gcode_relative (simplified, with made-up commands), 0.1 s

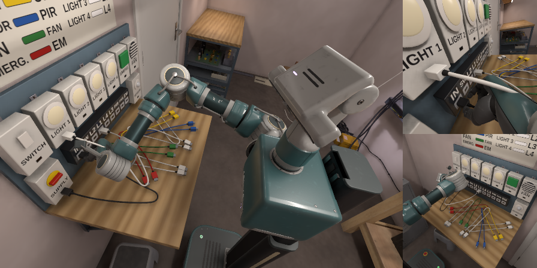R 657 -50 133, 74 7 -67, 11 -99 1, 10, tips 14 32 123, 15 69 126, 6 45 63, -10 43 56, -22 42 51. Base. Camera 253 313 738, 3 -71 -71, -97 -19 15

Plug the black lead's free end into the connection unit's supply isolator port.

G91 G1 X-20.1 Y2.3 Z13.5 A-0.1 B0.2 C-1.3 S17.0
M100 (thumb) 0.1 -3.4 -0.1
M100 (middle) 0.0 -0.5 2.5
M100 (ring) 0.1 -1.1 2.0
M100 (little) -0.4 -0.7 2.2
